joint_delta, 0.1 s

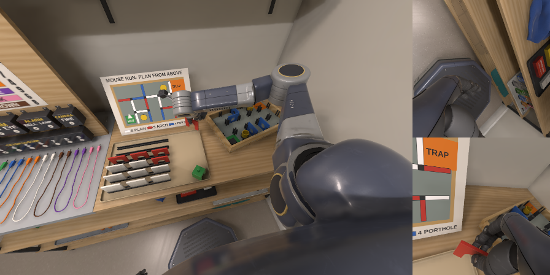R joints 32 93 -100 97 54 -90 126, 549 -166 1000, 17 13 -98, 59 -80 0, 4, tips 15 37 124, 24 55 126, 7 56 126, -10 40 64, -22 39 58. L joints 1 -24 61 65 53 -97 -2, 98 251 687, 6 -99 -14, -40 -15 90, 96, tips 15 12 123, 21 -106 124, 4 -106 125, -13 -107 122, -28 -104 102. Torso joints 615. Base. Head -25 52. Camera 100 -31 1469, 55 -26 -79, -42 -91 0

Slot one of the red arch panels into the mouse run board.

R585511494520508496508496t500502499i500499499m500499499r500500500l500500501 L501497497505503500503500 T498 B500500500
